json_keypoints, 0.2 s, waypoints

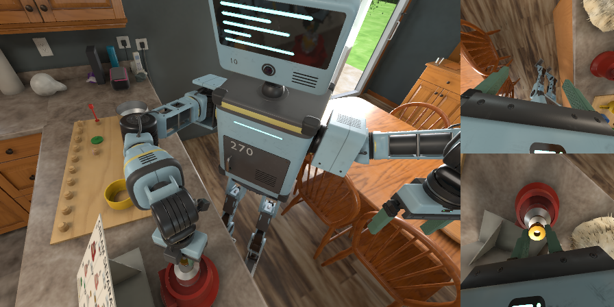R 503 -8 222, 1 1 -100, -16 99 1, 31. L 271 403 388, 0 0 -100, 49 -87 0, 110. Base. Camera 652 164 797, -66 -30 -69, -47 88 6
{"right": {"points": [502.0, -9.6, 342.1, 507.3, -33.5, 221.9, 499.0, 16.7, 222.3]}, "left": {"points": [270.9, 402.9, 507.9, 302.8, 346.5, 387.8, 239.7, 460.2, 388.0]}, "base": [0.0, 0.0, 0.000]}

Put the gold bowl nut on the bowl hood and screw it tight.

{"right": {"points": [503.1, -8.5, 340.3, 506.7, -28.2, 220.2, 500.5, 12.3, 220.4]}, "left": {"points": [271.0, 402.3, 507.6, 302.1, 346.0, 387.2, 240.3, 460.3, 387.9]}, "base": [-0.2, -0.3, 0.000]}
